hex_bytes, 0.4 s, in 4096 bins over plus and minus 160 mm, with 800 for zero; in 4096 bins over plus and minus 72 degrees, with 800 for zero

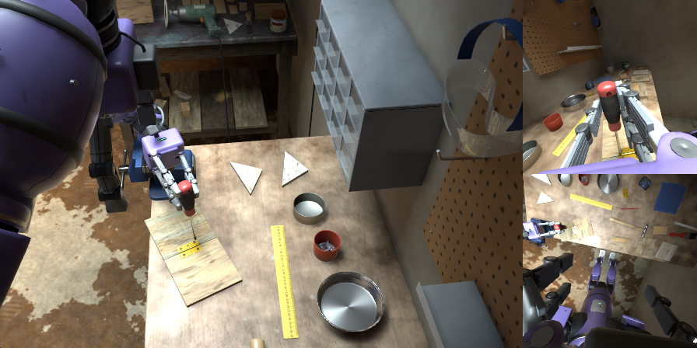R -162 416 408, 0 100 0, 12 0 -99, 128. L -172 853 746, 46 14 -88, -88 -3 -47, 31. Camera 1042, 0 73 69, 100 0 0

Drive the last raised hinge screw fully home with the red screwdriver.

7FE7FB8008008007FF0017F084E7F8A4880979BFF3
